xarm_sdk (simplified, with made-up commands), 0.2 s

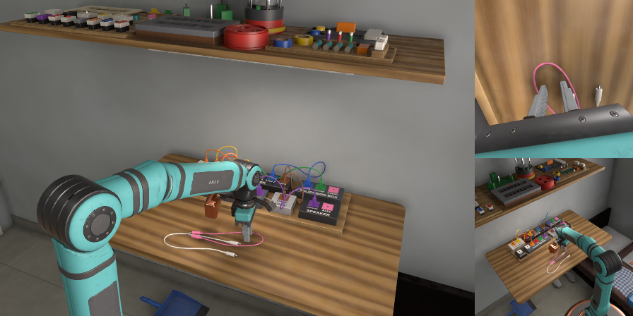R 604 -17 22, 3 -6 -100, -92 -39 0, 26. Base. Camera -248 -594 864, 71 52 -48, 59 -81 1
arm.set_servo_cartesian([603.8, -17.4, 22.3, -179.8, -3.8, -67.4])
arm.set_gripper_position(203)
base.move(0.0, 0.0, 0.0)

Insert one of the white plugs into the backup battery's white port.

arm.set_servo_cartesian([592.2, -22.1, 14.1, -179.7, -4.0, -67.3])
base.move(0.0, -0.1, 0.0)
